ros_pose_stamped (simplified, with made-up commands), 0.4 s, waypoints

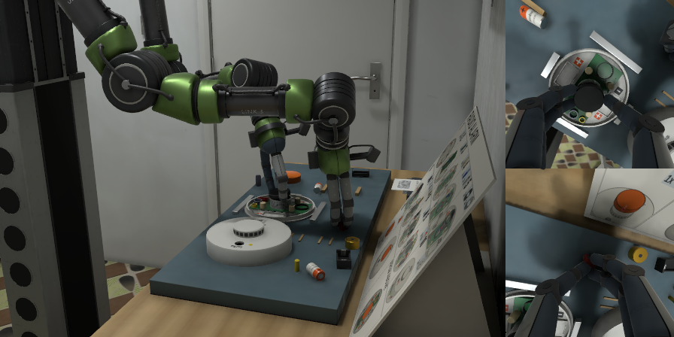R 623 -73 49, 14 -7 -99, 36 -92 12, 0, tips 0 -7 146, 12 9 147, -12 3 145. L 485 -6 73, 13 9 -99, 50 -87 -1, 38, tips 0 28 145, 12 -27 146, -12 -28 147. Base. Camera 798 -1022 431, -33 90 -28, 94 33 -3
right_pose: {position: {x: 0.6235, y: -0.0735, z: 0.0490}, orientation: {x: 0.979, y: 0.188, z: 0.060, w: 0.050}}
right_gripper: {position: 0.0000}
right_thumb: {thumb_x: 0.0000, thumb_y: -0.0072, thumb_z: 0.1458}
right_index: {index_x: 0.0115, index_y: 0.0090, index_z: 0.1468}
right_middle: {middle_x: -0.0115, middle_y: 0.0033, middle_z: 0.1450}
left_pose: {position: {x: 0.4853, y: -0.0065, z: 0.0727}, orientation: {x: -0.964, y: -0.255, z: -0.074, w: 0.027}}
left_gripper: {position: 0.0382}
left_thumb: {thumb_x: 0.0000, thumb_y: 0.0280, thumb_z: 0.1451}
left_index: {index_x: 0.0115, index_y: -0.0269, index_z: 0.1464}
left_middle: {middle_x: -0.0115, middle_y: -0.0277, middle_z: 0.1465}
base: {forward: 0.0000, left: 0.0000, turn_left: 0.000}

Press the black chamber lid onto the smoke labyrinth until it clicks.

right_pose: {position: {x: 0.6236, y: -0.0734, z: 0.0489}, orientation: {x: 0.979, y: 0.188, z: 0.060, w: 0.050}}
right_thumb: {thumb_x: 0.0000, thumb_y: -0.0023, thumb_z: 0.1440}
right_index: {index_x: 0.0115, index_y: 0.0010, index_z: 0.1437}
right_middle: {middle_x: -0.0115, middle_y: 0.0019, middle_z: 0.1444}
left_pose: {position: {x: 0.4883, y: -0.0054, z: 0.0701}, orientation: {x: -0.967, y: -0.255, z: -0.011, w: 0.010}}
left_gripper: {position: 0.0235}
left_thumb: {thumb_x: 0.0000, thumb_y: 0.0224, thumb_z: 0.1437}
left_index: {index_x: 0.0115, index_y: -0.0228, index_z: 0.1455}
left_middle: {middle_x: -0.0115, middle_y: -0.0210, middle_z: 0.1451}
base: {forward: 0.0002, left: 0.0000, turn_left: 0.000}
